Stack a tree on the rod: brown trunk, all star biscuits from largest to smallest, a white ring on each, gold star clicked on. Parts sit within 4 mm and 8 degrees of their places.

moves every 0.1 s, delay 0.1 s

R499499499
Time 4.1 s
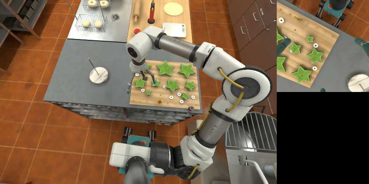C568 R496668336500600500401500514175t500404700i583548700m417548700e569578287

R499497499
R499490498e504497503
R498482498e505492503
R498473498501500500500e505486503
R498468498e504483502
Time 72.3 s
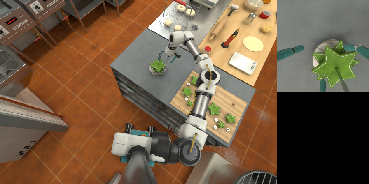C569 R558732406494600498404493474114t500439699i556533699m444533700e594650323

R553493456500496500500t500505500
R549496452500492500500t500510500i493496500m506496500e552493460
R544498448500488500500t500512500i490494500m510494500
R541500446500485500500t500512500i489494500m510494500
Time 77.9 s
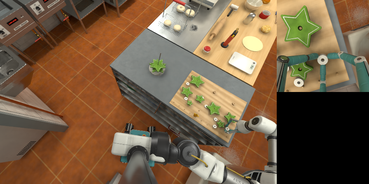C568 R666750273500600500505500400025t500481699i516510699m484510699e627658194

Rt500501500i499499500m501499500
Rt500504499i494496498m506496498
Rt500505498i493496497m507495497
Rt500506498i492496497m508495497
Ri493497498
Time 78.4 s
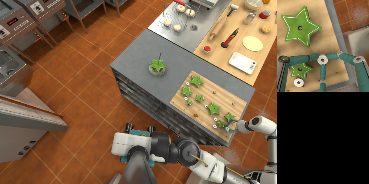C568 R666750273500600500505500400022t500483699i515509699m485509699e627658194

hold
hold
R499485500e500501500
R497471502e500500500
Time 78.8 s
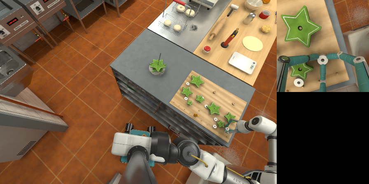C568 R666749273500600500505500400022t500483699i515509699m485509699e627658193

R486462513e502499503
R474462526e507497512
R463468538e512496522
R457473545e515496529
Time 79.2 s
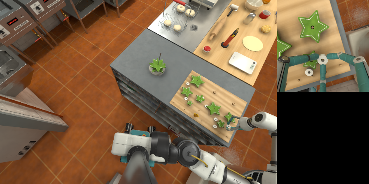C568 R660736280501600500505500400022t500483699i515509699m485509699e629657196

R454477547e516496533
R454478548
R454478549500500501500
R454478548
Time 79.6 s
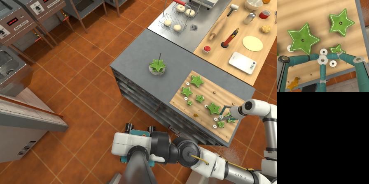C568 R644729297501600500505500400022t500483699i515509699m485509699e634656208

R453478548
R454478548
R453478548
R453478548
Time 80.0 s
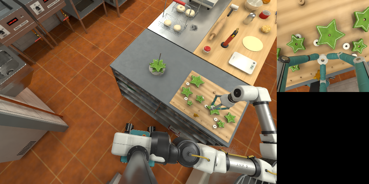C568 R629722313500600500505500400022t500483699i515509699m485509699e639652225

R453478547
R453478547
R454478547
R454478547
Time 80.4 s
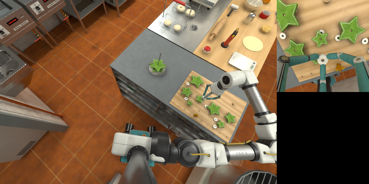C568 R613715330500600500505500400022t500483699i515509699m485509699e641648246

R453478547e491485558
R453478547e488481557
R453478547501500500500e484481557
R454478547
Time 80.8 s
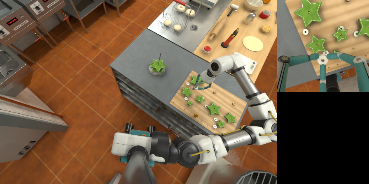C568 R597707347500600499505499400022t500483699i515509699m485509699e637642268

R454478547
R454478547
R453478547
R453478546
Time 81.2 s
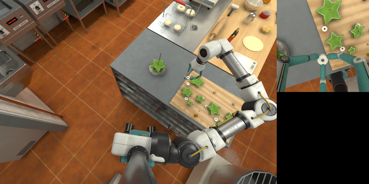C568 R584701361500600499505499400022t500483699i515509699m485509699e630638283

R454478547
R454478547
R453478547
R453480547
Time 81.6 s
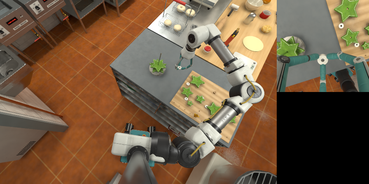C568 R567693380500600499505499400022t500483699i515509699m485509699e613632306

R453483547
R453486548
R452492548
R453497547
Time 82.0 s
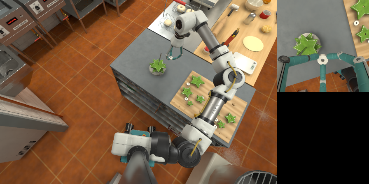C568 R551688397499600499505499400022t500483699i515509699m485509699e594630320

R461506538
R472512527502500500500
R485511514
hold
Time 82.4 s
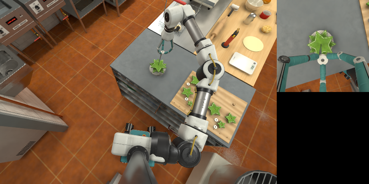C569 R541691408500600500505500400022t500483699i515509699m485509699e580631328

R498501501
hold
hold
hold
hold
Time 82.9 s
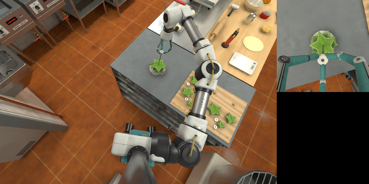C568 R540692409499600501505501400022t500483699i515509699m485509699e579632328

R499499498
R499499497
Rm508497497
R498499497
hold
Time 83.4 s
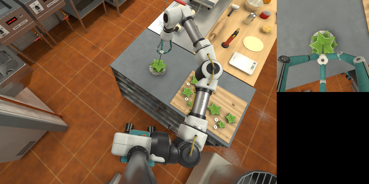C568 R540692408499600501505501400022t500483699i515509699m486509699e580632328

hold
hold
R499500499499500499500
R499503500498500499500
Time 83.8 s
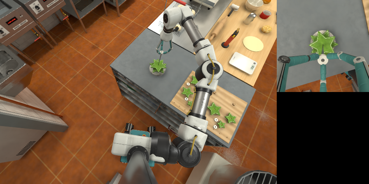C568 R540692408500600500505500400022t500483699i515509699m486509699e579632328

R498506500
R499511500m507495498
R500521498502500504500
R502534497505500508500
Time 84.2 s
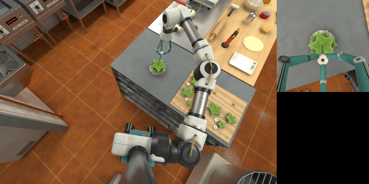C568 R540696408499600499505499400022t500483699i515509699m486509699e580634328

R504549496507500513500e541532487
R505561496508500515500t500504500m507496498
R504567496508500516500
R504567496508500515500t500505498
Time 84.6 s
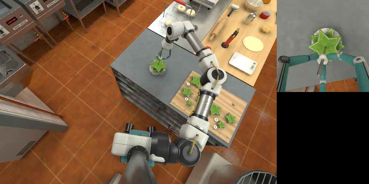C568 R541713408486599507505507400022t500482700i515509699m485509699e591642325

R502555497m509496497
R501541497503500505500t500504499i496498499m507497498
R499524499t500502500i499500500m503499499
Rt500500501i501501501m500501500
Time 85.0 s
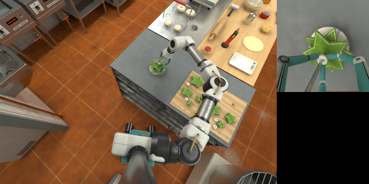C568 R541732408475596512504514401022t500482700i514508699m484508700e600657319

R499503499t500499500i502501500m499501500
Rt500498500i502501500m499501500
Rt500498500i503502500m499501500
Rt500497500m498502500
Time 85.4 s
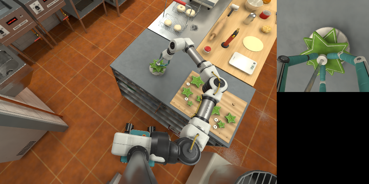C568 R541733408475596512504514401027t500479700i517510699m483510700e600658319

hold
hold
hold
hold
hold
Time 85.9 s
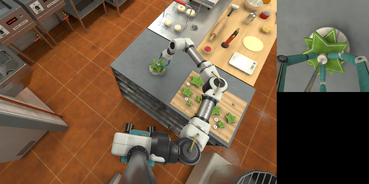C568 R541733408475596512504514401031t500477700i518511699m481511700e600658319

R504488496t500496500i504502500m496502500
R513479492i505503501
R530476483
R547483475499501499500i502501500
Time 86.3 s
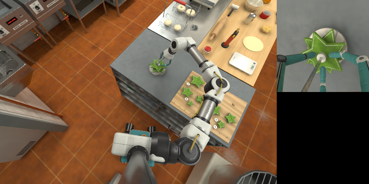C568 R545728406475596513504514401040t500473700i522513700m477513700e604655316

R558492472498501498500t500494500i506503500m494503500
R562499471497501496500t500488500i511506500m490506500
R562503472497501494500t500485500i514508500m486508500
R561505473496502493500t500484500i515508500m486508500
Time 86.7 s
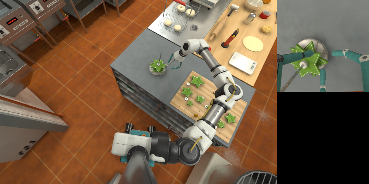C568 R566727396479597511503512401065t500461700i533519700m467519700e616654306

R561505473496502493500t500484500i515508500m485509500
R561505474496502493500t500488500i511507500m489507500e520495475
R562505473496502493500
R562505473496502493500
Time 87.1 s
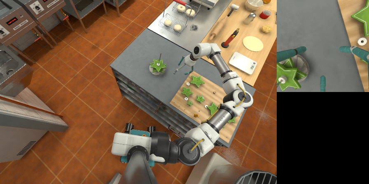C568 R588730387487599507501507400099t500444700i548528700m452528700e623653296

R562506473496502493500
R562506474496502493500
R561507474496502493500
R558510475496502493500
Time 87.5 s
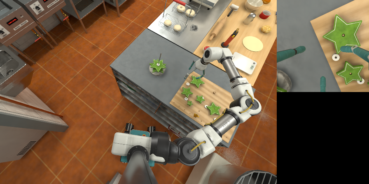C568 R608732379493600503499503400100t500444700i549529700m451529700e627652290

R546517479497502494500
R530522486498501496500
R515518492
hold
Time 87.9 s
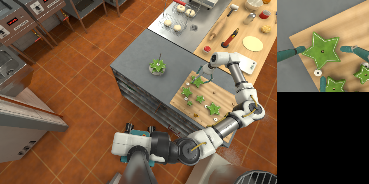C568 R623739373499600500498500400100t500444700i549529700m451529700e630654284

hold
hold
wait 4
R498498500
hold
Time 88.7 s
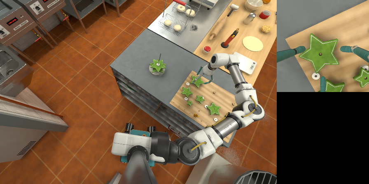C568 R624740373500600500498500400100t500444700i549529700m451529700e630654284

hold
hold
R499504499
R499509499
R500513500
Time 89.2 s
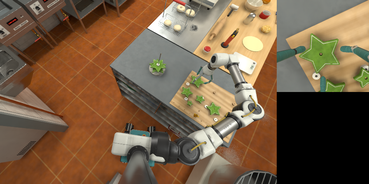C568 R624741373500600500498500400100t500444700i549529700m451529700e630655284

R499513500500500499500
R499514499
R499513499
R499509499
